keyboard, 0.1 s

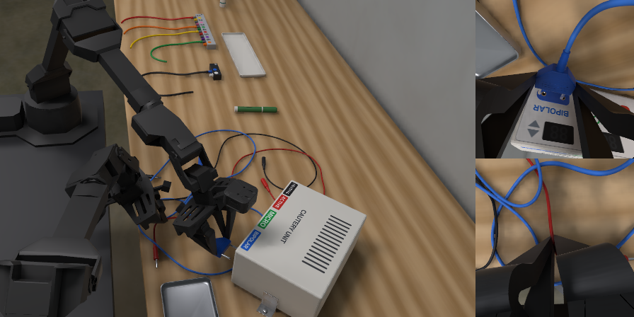R -86 733 638, 43 89 13, 39 -5 -92, 1. L 36 705 563, 37 90 -23, 53 0 85, 40. Camera 763, 6 65 75, 100 -10 0

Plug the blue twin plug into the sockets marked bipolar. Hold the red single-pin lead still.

R> x1 L> d2 f6 w1 x10
